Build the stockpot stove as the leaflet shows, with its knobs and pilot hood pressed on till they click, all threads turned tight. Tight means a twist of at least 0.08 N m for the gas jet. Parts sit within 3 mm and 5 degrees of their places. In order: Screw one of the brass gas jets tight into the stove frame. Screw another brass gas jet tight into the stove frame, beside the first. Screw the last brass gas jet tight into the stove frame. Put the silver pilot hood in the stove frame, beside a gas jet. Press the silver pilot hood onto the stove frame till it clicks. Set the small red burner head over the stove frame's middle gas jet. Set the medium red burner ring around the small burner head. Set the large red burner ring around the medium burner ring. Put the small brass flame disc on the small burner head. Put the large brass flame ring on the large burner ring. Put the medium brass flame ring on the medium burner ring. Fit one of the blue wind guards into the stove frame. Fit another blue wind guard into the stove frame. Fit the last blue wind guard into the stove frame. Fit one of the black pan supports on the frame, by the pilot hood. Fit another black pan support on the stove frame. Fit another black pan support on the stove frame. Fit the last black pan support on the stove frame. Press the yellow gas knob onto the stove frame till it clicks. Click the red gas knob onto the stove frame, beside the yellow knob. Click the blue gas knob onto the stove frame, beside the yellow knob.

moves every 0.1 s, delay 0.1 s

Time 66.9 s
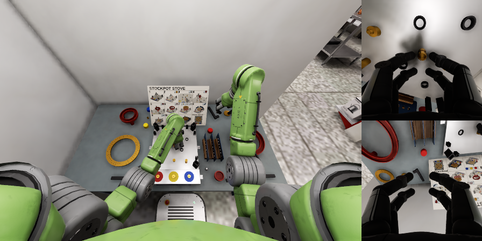C555 R557625356502596528400500507030t518477646i518523647m482523647r482477647e551607274 L493691338500600500449501586025t518521646i518480646m482483646r482517646e461626267 E500555

L492500504500439500500m500498500
L490501503500438500500r500504501
L490500501500438500500r500505501
L490499500500439500500r500502500
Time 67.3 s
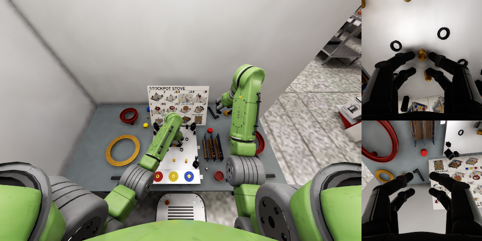C555 R557625356502596528400500507030t518477646i518523647m482523647r482477647e551607274 L490691340500600500401500516024t518520646i518479647m482481646r482519646e460623269 E500555

L490499497500439500500
L491499495500439500500
L493499493500439500500
L493500493500438501500
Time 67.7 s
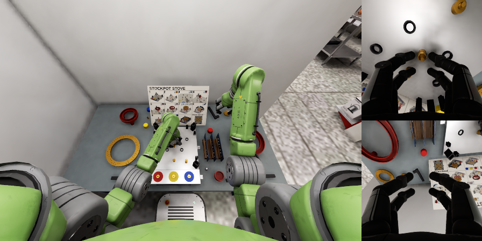C555 R557625356502596528400500507030t518477646i518523647m482523647r482477647e551607274 L486691339500600500424500435024t518520646i518479647m482480646r482520646e459620267 E500555

L495501492500438500500
L496500491500439500500
L499499490500439500500
L502499489500439500500
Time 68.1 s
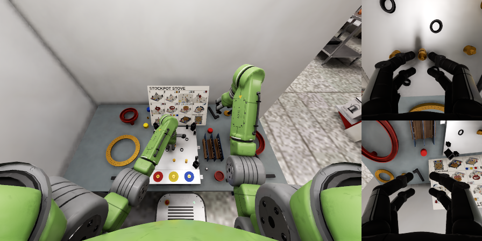C555 R557625356502596528400500507030t518477646i518523647m482523647r482477647e551607274 L485691336500600500491500400024t518520646i518479647m482480646r482520646e458617264 E500555

L504499489500439500500
L505499491500439500500
L507500493500438500500
L508500495500438500500
